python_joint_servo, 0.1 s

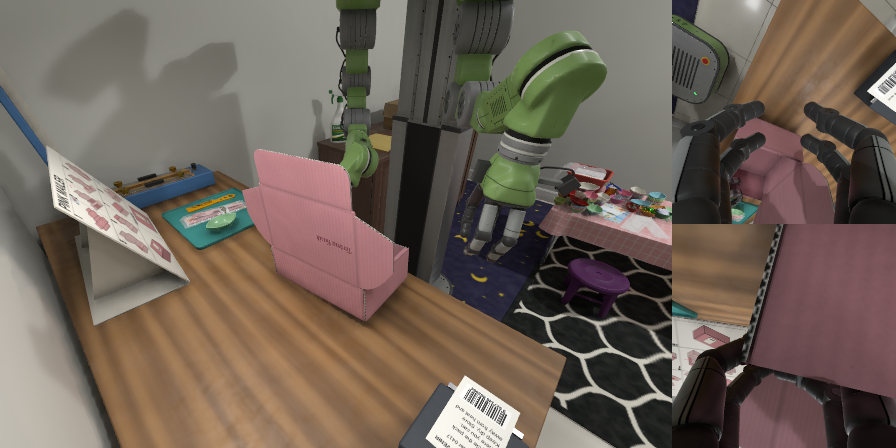R joints -44 -19 54 58 -28 -69 -21, 581 50 853, 82 -6 -56, -3 99 -15, 8, tips 18 -12 145, 18 12 143, -18 -3 136, -18 -14 146. L joints 35 3 85 27 70 -150 -118, 505 442 988, 7 -10 -99, 85 52 1, 37, tips 18 26 146, 18 -26 146, -18 -27 147, -18 26 146. Torso joints 702. Base. Camera 963 565 1287, -59 -60 -54, -71 71 -1
right.servo_j([-0.760, -0.324, 0.950, 1.013, -0.486, -1.201, -0.374])
right.gripper.move(0.008)
right.move_thumb(0.018, -0.012, 0.145)
right.move_index(0.018, 0.012, 0.143)
right.move_middle(-0.018, -0.003, 0.136)
right.move_ring(-0.018, -0.014, 0.146)
left.servo_j([0.606, 0.048, 1.480, 0.474, 1.220, -2.622, -2.059])
left.gripper.move(0.037)
left.move_thumb(0.018, 0.026, 0.146)
left.move_index(0.018, -0.026, 0.146)
left.move_middle(-0.018, -0.027, 0.147)
left.move_ring(-0.018, 0.026, 0.146)
torso.move(0.702)
base.move(0.000, 0.000, 0.000)

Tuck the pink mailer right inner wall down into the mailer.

right.servo_j([-0.757, -0.322, 0.945, 1.005, -0.478, -1.200, -0.379])
right.gripper.move(0.009)
right.move_thumb(0.018, -0.014, 0.144)
right.move_index(0.018, 0.014, 0.143)
right.move_middle(-0.018, 0.003, 0.140)
right.move_ring(-0.018, -0.014, 0.145)
left.servo_j([0.606, 0.048, 1.481, 0.473, 1.221, -2.623, -2.058])
left.move_index(0.018, -0.027, 0.146)
